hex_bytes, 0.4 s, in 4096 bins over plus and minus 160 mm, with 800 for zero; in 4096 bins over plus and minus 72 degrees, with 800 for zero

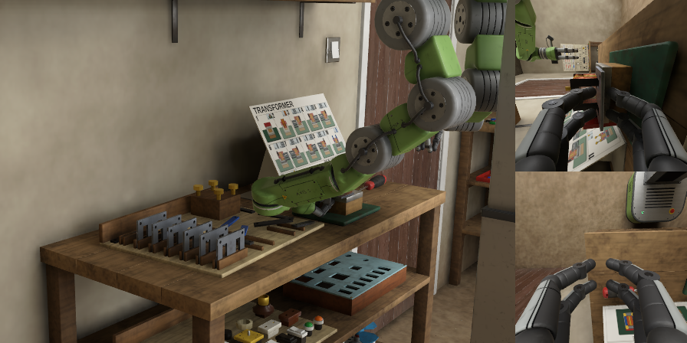R 511 399 2121, 0 100 0, -60 0 -80, 14, tips 18 -15 146, 18 15 146, -18 15 147, -18 -15 147. L 185 472 1815, 59 17 79, -11 98 -13, 15, tips 18 16 146, 18 -15 146, -18 -15 146, -18 15 146. Base. Camera 536, 0 22 97, 100 -2 0

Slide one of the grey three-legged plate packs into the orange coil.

800800800800800800E328008008008008008008008008008008008007FD8047D87F18017FCD1380080080080080C7FE8008008008007EE7FC800800800
